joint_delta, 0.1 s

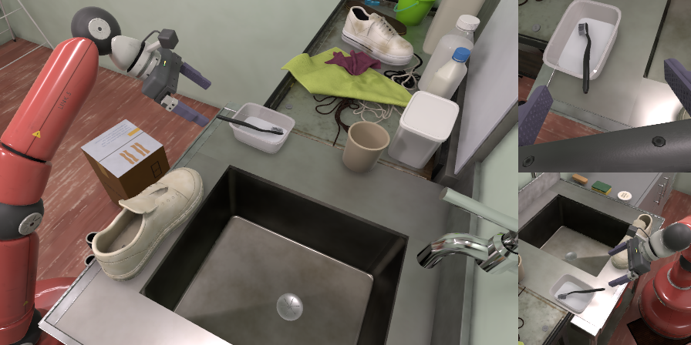R joints -20 22 26 39 -47 89 -136, 597 196 147, 71 -20 -68, -28 -96 0, 110. Torso joints 195. Camera 517 -351 594, 23 58 -78, 94 -33 3

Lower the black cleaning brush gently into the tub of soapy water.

done
